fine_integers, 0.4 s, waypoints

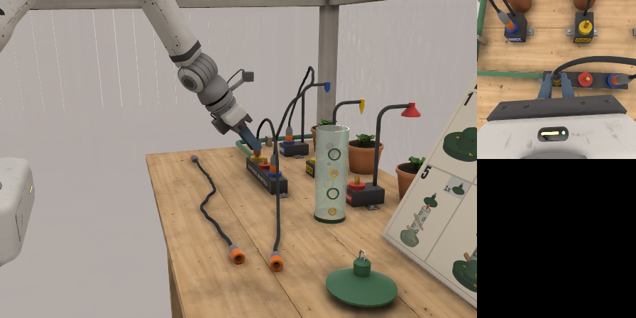R 662 199 70, 59 3 -81, 5 -100 0, 17. Camera 290 -805 344, 30 91 -28, 95 -32 -2
66233,19892,7010,-29714,-672,-9729,1718

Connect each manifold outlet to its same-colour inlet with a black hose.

66254,19894,4472,-29787,-684,-9576,25
